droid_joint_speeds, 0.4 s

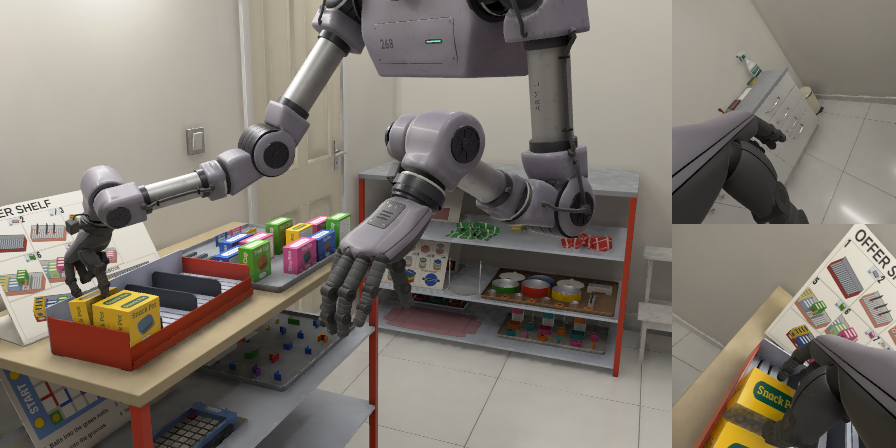R joints 28 7 52 -17 -71 65, 557 -399 122, -14 18 -97, 42 -88 -22, 33, tips 15 13 124, 23 78 126, 5 45 63, -12 43 56, -28 40 51. L joints -13 3 133 2 -82 2, 380 280 268, 0 0 -100, -100 0 0, 96, tips 15 12 123, 26 -105 124, 5 -106 125, -16 -106 122, -40 -102 103. Torso joints 737. Base. Camera 811 858 558, -54 -81 -25, -83 56 -1

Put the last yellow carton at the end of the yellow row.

[-0.14, 0.05, 0.39, 0.11, -0.16, -0.27, 0.65, 0.000, 0.004, 0.000, 0.000, 0.000, 0.000, 0.000, -0.001, 0.007, -0.001, 0.000, 0.004, -0.001, -0.001, 0.005, 0.00, 0.00, 0.00, 0.00, 0.00, 0.00, 0.00, 0.000, 0.000, 0.000, 0.000, 0.000, 0.000, 0.000, 0.000, 0.000, 0.000, 0.000, 0.000, 0.000, 0.000, 0.000, 0.000, 0.000, 0.000, 0.000]
